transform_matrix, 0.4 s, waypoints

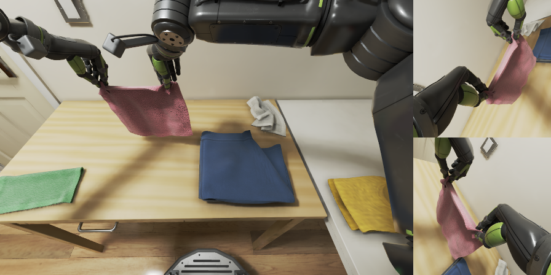R 528 118 1092, 17 1 -99, 85 50 15, 0, tips 17 33 124, 22 48 125, 2 47 125, -13 47 122, -27 49 109. L 531 298 1090, 17 0 -98, -80 58 -14, 0, tips 14 -38 125, 22 -51 126, 6 -52 127, -12 -47 122, -28 -49 109. Base. Head 0 49. Camera 101 3 1345, 66 0 -75, 0 -100 0
right matrix: -0.494 0.853 0.168 0.528 0.866 0.500 0.006 0.118 -0.079 0.149 -0.986 1.092; gripper: 0.000; thumb: 0.017 0.033 0.124; index: 0.022 0.048 0.125; middle: 0.002 0.047 0.125; ring: -0.013 0.047 0.122; little: -0.027 0.049 0.109
left matrix: -0.570 -0.803 0.174 0.531 -0.816 0.578 -0.004 0.298 -0.098 -0.144 -0.985 1.090; gripper: 0.000; thumb: 0.014 -0.038 0.125; index: 0.022 -0.051 0.126; middle: 0.006 -0.052 0.127; ring: -0.012 -0.047 0.122; little: -0.028 -0.049 0.109
base: 0.000 0.000 0.000
head: 0.001 0.852

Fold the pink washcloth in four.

right matrix: -0.490 0.856 0.166 0.530 0.868 0.497 0.000 0.115 -0.082 0.144 -0.986 1.092; thumb: 0.020 0.067 0.108; index: 0.018 0.028 0.114; middle: 0.006 0.037 0.119
left matrix: -0.567 -0.806 0.171 0.531 -0.817 0.576 0.004 0.300 -0.102 -0.137 -0.985 1.090; gripper: 0.001; thumb: 0.020 -0.075 0.105; index: 0.018 -0.028 0.115; middle: 0.005 -0.040 0.120
head: 0.000 0.852
